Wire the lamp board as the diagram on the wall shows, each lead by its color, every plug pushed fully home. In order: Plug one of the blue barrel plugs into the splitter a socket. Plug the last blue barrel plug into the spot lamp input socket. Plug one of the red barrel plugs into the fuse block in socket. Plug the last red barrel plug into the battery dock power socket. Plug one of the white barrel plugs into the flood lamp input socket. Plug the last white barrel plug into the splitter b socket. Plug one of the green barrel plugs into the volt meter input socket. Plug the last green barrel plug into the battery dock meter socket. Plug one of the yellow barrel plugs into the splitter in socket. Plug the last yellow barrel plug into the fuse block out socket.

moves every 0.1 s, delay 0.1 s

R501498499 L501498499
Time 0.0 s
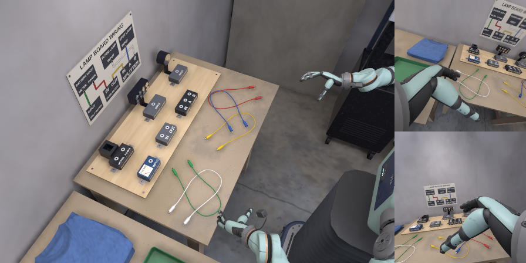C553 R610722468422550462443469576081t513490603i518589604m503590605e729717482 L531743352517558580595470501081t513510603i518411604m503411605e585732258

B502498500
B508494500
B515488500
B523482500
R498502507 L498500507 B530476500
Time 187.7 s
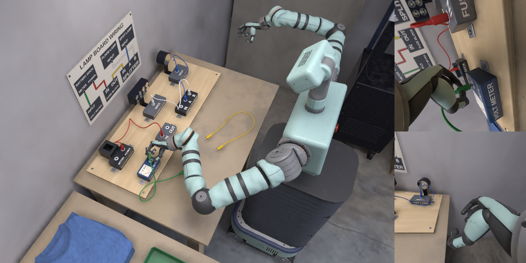C553 R558753580456582464437500578024t513514590i514564591m505537562e664733565 L448786428440550438573501431001t514472590i515453592m506463552e507757367

L504497499t505477485i507524477m500499499
L504500499t503480488i505521481m500499498
L502502500t502484492i505518485
L501503500t502487494i504516488
L500504499t503484492i505518485m500500501
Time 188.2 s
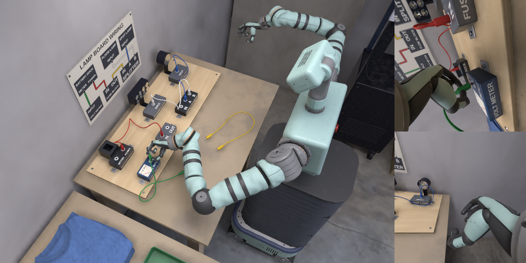C553 R558753580456582464437500578024t513514590i514564591m505537562e664733565 L449786428440550438573501431002t515472590i516454592m506462551e507757367

Lt503480489i505520482
Lt504477487i506522480
Lt505475484i507524476m500500501
Lt506473481i508525473
Lt506472480i508526472
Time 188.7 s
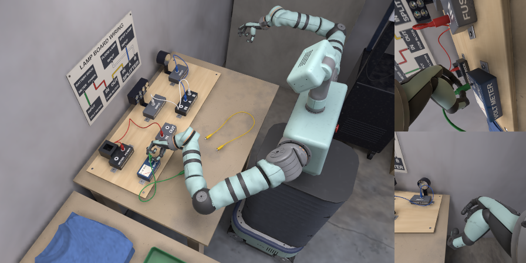C553 R558753580456582464437500578024t513514590i514564591m505537562e664733565 L449786428440550438573502431002t514472590i516454591m506462552e507757367

L501499498
L500496498
L497496498
L495497498t504473482i507525474
L497499498t504477486i507523478m500500499
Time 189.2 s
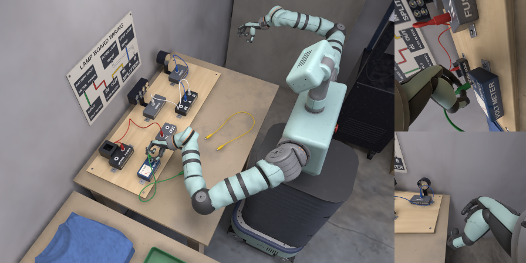C553 R558753580456582464437500578024t513514590i514564591m505537562e664733565 L448785428440551438573501431002t515472590i516454591m506462552e507757367

L499502498t503481489i506521481m500500498
L500503499t503484492i505518485
L501503499t502487494i504516488
Lt503483492i504518486m500500501
L500502500t504480489i505520482
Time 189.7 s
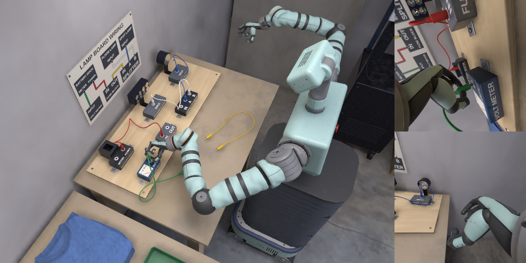C553 R558753580456582464437500578024t513514590i514564591m505537562e664733565 L447786427440550438573501431002t515473590i516454591m506462550e507757367

Lt504477487i506522480m500500502
Lt505474484i506523477
Lt506471479i508525472
L502502498
L503503498
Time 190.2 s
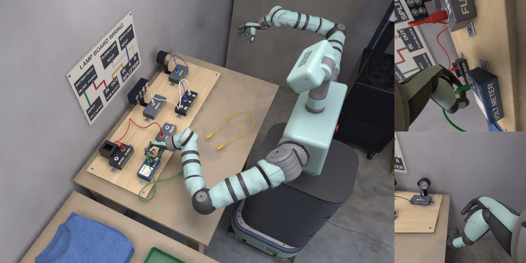C553 R558753580456582464437500578024t513514590i514564591m505537562e664733565 L447787427440550438573501431002t514473590i516454591m506462552e507757367

L503505499t506472480
L504507499
L503509498
L503511497
L502513497t507473478i508527474
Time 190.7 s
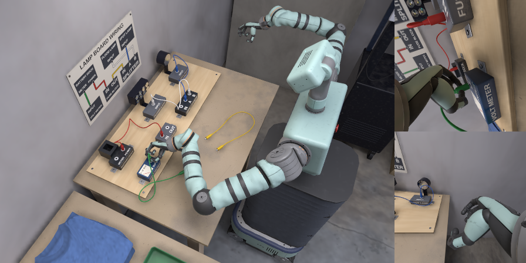C553 R558753580456582464437500578024t513514590i514564591m505537562e664733565 L448788427440550438573502431001t512470589i515452591m506462552e507758367

L501514497
L502513497
L501511498t508475480i508529474
hold
hold
L500504500e498497502
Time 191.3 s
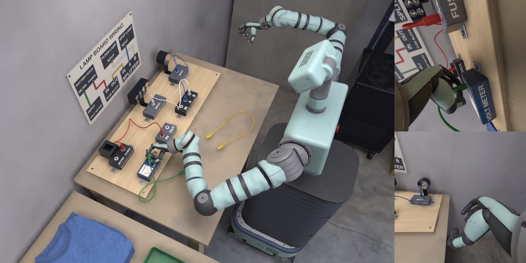C553 R558753580456582464437500578024t513514590i514564591m505537562e664733565 L448790427440550438573503432000t510468588i515450592m506462552e508759366

L500498500
L500496500
L500496500
L500496500499500500500
hold
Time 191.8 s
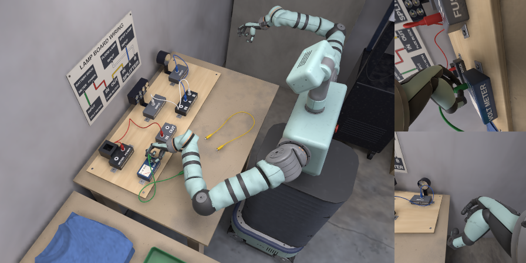C553 R557753580456582464437500578024t513514590i514564591m505537562e664733565 L448789427440551438573501431000t512469589i515451592m506462552e507757366

L501497500
hold
L501498500t505480486i506524482
L501502499t502492496i502510495
L502506498t500501500i500500501
L502503498t501501500i500499500
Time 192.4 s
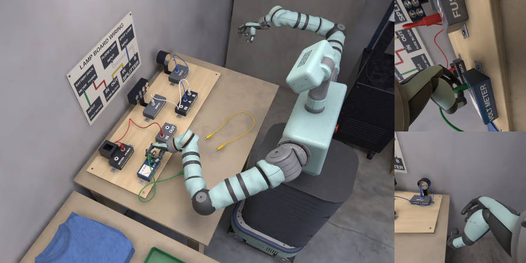C553 R558753580456582464437500578024t513514590i514564591m505537562e664733565 L448789427440550437573501431001t511470588i516451592m506462552e507758367

L501499498t501502500i499499499
Lt501502500i500499499
Lt501506501i500496499m500501501
Lt501512502i499489499m500501505
Lm500502506
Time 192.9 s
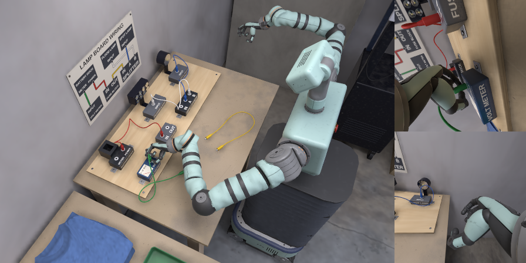C553 R558753580456582464437500578024t513514590i514564591m505537562e664733565 L448790427440550437573501431008t512475589i515446592m506462553e507758366

Lt501506501i499494500m500501506
L504495503t501503500m499500505
L511488510t500503500i499497500m499500505
L519480517500503500500t500503500m500500503
L525472523500508500500i500498500m500500501
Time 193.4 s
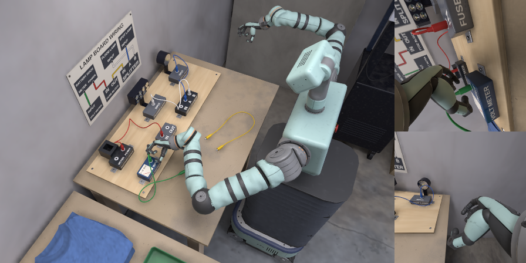C553 R558753580456582464437500578024t513514590i514564591m505537562e664733565 L452786430440550438572501431022t513484590i513436592m505464562e507758368

L525468523500513500500
L521468518500516500500e496481496
L517470514500517500500
L514471511500515500500
L510473508501510500500
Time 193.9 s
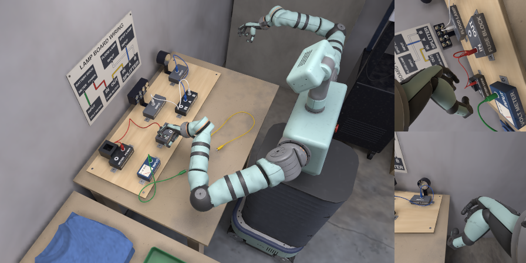C553 R558753580456582464437500578024t513514590i514564591m505537562e664733565 L463770441426550456552501414024t513486591i514435592m505464562e505752368

L507477505500506500500
L504483503
L502492500
hold
hold
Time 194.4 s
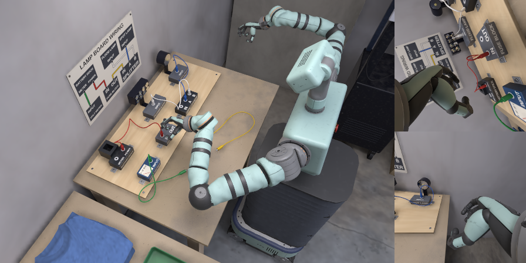C553 R558753580456582464437500578024t513514590i514564591m505537562e664733565 L465762444422550461545501411024t513486591i514435592m505464562e504747367

hold
hold
L500499499
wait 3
B500504500
B500515500
B499530500
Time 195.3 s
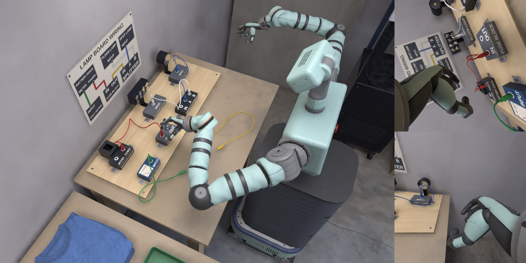C553 R558753579456582464437500578024t513514590i514564591m505537562e664733565 L465762444422550461545500411024t513486591i514435592m505464562e504747366

B499544500
B499552500
B499555500
B499552500
L503497504500500500500 B499544500
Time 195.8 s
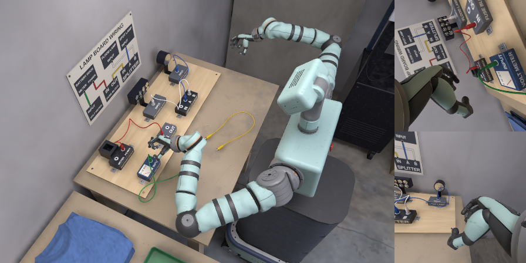C553 R547752557456583465437500578024t513514590i514564591m505537562e653733544 L454762421423550462545501411024t513486591i514435592m505464562e494747345

B500531500
B500515500
hold
hold
hold
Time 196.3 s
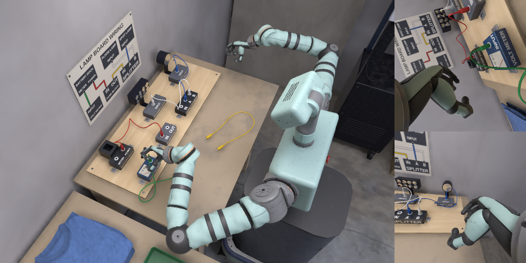C553 R541753545456583465437500578024t513514590i514564591m505537562e648734531 L448762409423550462545501411024t513486591i514435592m505464562e488747333

hold
hold
L499500496
hold
hold
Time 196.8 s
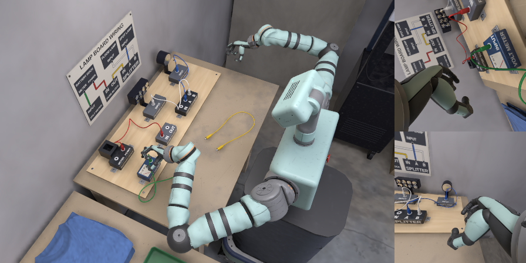C553 R541753545456582465437500578024t513514590i514564591m505537562e648733531 L448762409423550462545501411024t513486591i514435592m505464562e488747333

L507490502503501498500
L512483502506503495500
L516486501509505492500
L517492500512506490500
L515499499513506488500
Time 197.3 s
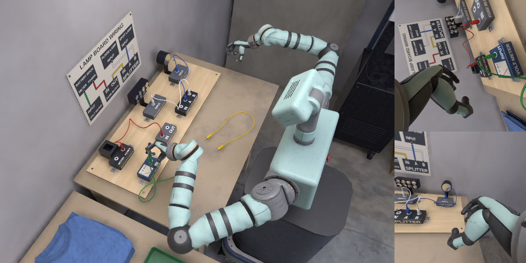C553 R541753546456582464437500578024t513514590i514564591m505537562e648733531 L454758411426561471540507409024t513486591i514435592m505464562e488744331

L512505499513505488500
L509508499513505487500
L508509499512505486500
L508510499511504486500
L507511499511504485500
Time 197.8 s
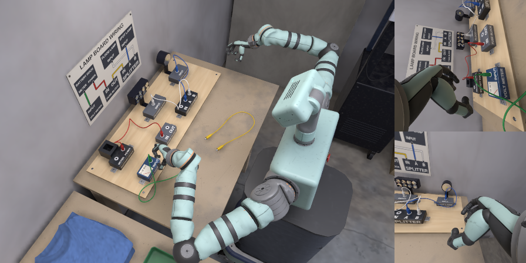C553 R541753546456582464437500578024t513514590i514564591m505537562e648733531 L460762412442581495535519408024t513486591i514435592m505464562e493744321

L507512499511504485500
L507512499510503485500
L506512499509503484500
L506512499509503483500
L505512499508502483500
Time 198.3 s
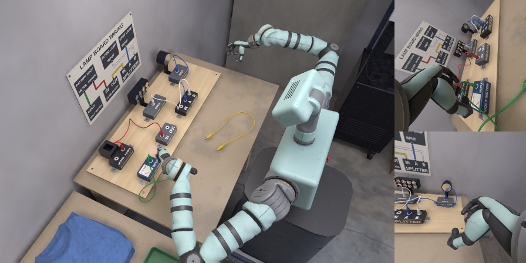C553 R541753546456582464437500578024t513514590i514564591m505537562e648733531 L464769413465593512535525410024t513486591i514435592m505464562e498746314

L505512500507501483500
L506512500507501483500
L506512500507501483500
L505512500506501482500
L505512500505501482500
